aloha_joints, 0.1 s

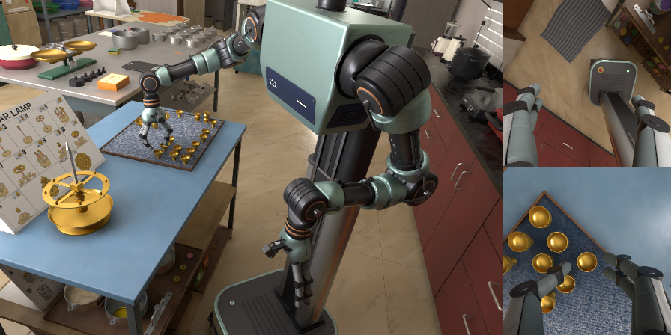R joints -16 60 88 73 -76 -14, 344 -503 851, -4 21 -98, 99 16 0, 46, tips 0 -32 146, 12 31 147, -12 31 146. L joints -40 0 140 0 -100 89, 203 236 876, 0 0 -100, -1 -100 0, 126, tips 0 75 145, 12 -74 147, -12 -74 147. Torso joints 799. Base. Camera 571 646 1526, -41 -73 -55, -90 43 10
[-0.704, -0.007, 2.448, -0.007, -1.739, 1.558, 1.00, 0.000, 0.075, 0.145, 0.012, -0.074, 0.147, -0.012, -0.074, 0.147, -0.281, 1.051, 1.538, 1.276, -1.321, -0.247, 0.37, 0.000, -0.032, 0.146, 0.012, 0.031, 0.147, -0.012, 0.031, 0.146, 0.799, 0.000, 0.000, 0.000]

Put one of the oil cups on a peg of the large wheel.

[-0.703, -0.008, 2.448, -0.008, -1.740, 1.557, 1.00, 0.000, 0.075, 0.145, 0.012, -0.074, 0.147, -0.012, -0.074, 0.147, -0.262, 1.009, 1.503, 1.239, -1.327, -0.275, 0.30, 0.000, -0.028, 0.146, 0.012, 0.027, 0.147, -0.012, 0.027, 0.146, 0.799, 0.000, 0.000, 0.000]
